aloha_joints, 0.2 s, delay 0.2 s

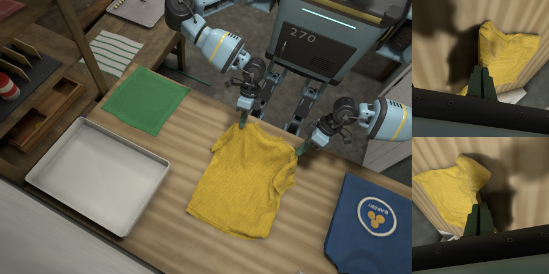R joints 105 38 -108 126 50 -68 6, 432 -107 132, 42 15 -89, -90 0 -43, 2. L joints 97 45 -100 127 49 -65 -2, 437 117 133, 42 -24 -87, 90 0 43, 2. Torso joints 478. Base. Camera 961 -24 991, -43 -18 -89, -47 88 4
[1.698, 0.779, -1.748, 2.210, 0.854, -1.133, -0.032, 0.02, 1.828, 0.662, -1.884, 2.200, 0.876, -1.195, 0.113, 0.02, 0.478, 0.000, 0.000, 0.000]

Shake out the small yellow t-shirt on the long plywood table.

[1.708, 0.793, -1.733, 2.294, 0.980, -1.194, -0.005, 0.00, 1.850, 0.673, -1.876, 2.282, 1.012, -1.229, 0.137, 0.03, 0.479, 0.000, 0.000, 0.000]
